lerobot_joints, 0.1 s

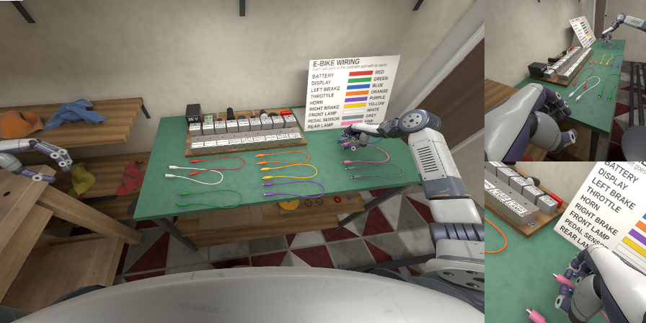R joints 23 52 -1 83 73 -74 -17, 568 -456 51, -2 20 -98, 96 27 3, 1, tips 18 34 106, 19 57 107, 6 45 62, -10 42 56, -22 42 51. L joints 77 95 -80 83 147 -83 -49, 391 479 183, -25 -49 -84, -75 64 -15, 24, tips 15 -28 124, 21 -66 125, 4 -66 125, -12 -67 122, -27 -69 109. Torso joints 676. Base. Camera 125 -4 540, 61 -3 -79, -5 -100 0
{"right_j1.pos": 22.7, "right_j2.pos": 51.9, "right_j3.pos": -0.7, "right_j4.pos": 83.0, "right_j5.pos": 72.6, "right_j6.pos": -74.1, "right_j7.pos": -16.8, "right_grip.pos": 1, "right_thumb_x.pos": 17.9, "right_thumb_y.pos": 34.4, "right_thumb_z.pos": 105.8, "right_index_x.pos": 18.6, "right_index_y.pos": 56.8, "right_index_z.pos": 107.1, "right_middle_x.pos": 6.3, "right_middle_y.pos": 44.7, "right_middle_z.pos": 62.5, "right_ring_x.pos": -9.6, "right_ring_y.pos": 41.6, "right_ring_z.pos": 56.3, "right_little_x.pos": -21.9, "right_little_y.pos": 42.0, "right_little_z.pos": 50.8, "left_j1.pos": 76.6, "left_j2.pos": 95.0, "left_j3.pos": -80.4, "left_j4.pos": 83.3, "left_j5.pos": 146.6, "left_j6.pos": -82.8, "left_j7.pos": -49.2, "left_grip.pos": 25, "left_thumb_x.pos": 15.1, "left_thumb_y.pos": -27.5, "left_thumb_z.pos": 124.4, "left_index_x.pos": 21.0, "left_index_y.pos": -66.2, "left_index_z.pos": 125.4, "left_middle_x.pos": 4.1, "left_middle_y.pos": -66.5, "left_middle_z.pos": 125.0, "left_ring_x.pos": -12.4, "left_ring_y.pos": -67.2, "left_ring_z.pos": 121.7, "left_little_x.pos": -27.4, "left_little_y.pos": -68.8, "left_little_z.pos": 109.3, "t1.pos": 675.6, "forward.pos": 0.0, "left.pos": 0.0, "turn_left.pos": 0.0}

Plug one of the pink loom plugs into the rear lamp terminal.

{"right_j1.pos": 21.8, "right_j2.pos": 56.7, "right_j3.pos": 3.3, "right_j4.pos": 92.7, "right_j5.pos": 75.6, "right_j6.pos": -76.8, "right_j7.pos": -17.8, "right_grip.pos": 0, "right_thumb_x.pos": 18.9, "right_thumb_y.pos": 39.9, "right_thumb_z.pos": 102.8, "right_index_x.pos": 19.8, "right_index_y.pos": 50.0, "right_index_z.pos": 103.6, "right_middle_x.pos": 6.3, "right_middle_y.pos": 44.7, "right_middle_z.pos": 62.3, "right_ring_x.pos": -10.6, "right_ring_y.pos": 43.5, "right_ring_z.pos": 55.3, "right_little_x.pos": -21.4, "right_little_y.pos": 41.3, "right_little_z.pos": 50.8, "left_j1.pos": 76.6, "left_j2.pos": 95.0, "left_j3.pos": -80.4, "left_j4.pos": 83.3, "left_j5.pos": 146.6, "left_j6.pos": -82.8, "left_j7.pos": -49.2, "left_grip.pos": 24, "left_thumb_x.pos": 15.2, "left_thumb_y.pos": -27.5, "left_thumb_z.pos": 124.4, "left_index_x.pos": 21.0, "left_index_y.pos": -66.4, "left_index_z.pos": 124.7, "left_middle_x.pos": 4.1, "left_middle_y.pos": -65.8, "left_middle_z.pos": 125.5, "left_ring_x.pos": -12.4, "left_ring_y.pos": -67.1, "left_ring_z.pos": 121.7, "left_little_x.pos": -27.3, "left_little_y.pos": -68.6, "left_little_z.pos": 109.3, "t1.pos": 675.6, "forward.pos": 0.0, "left.pos": -0.1, "turn_left.pos": 0.0}
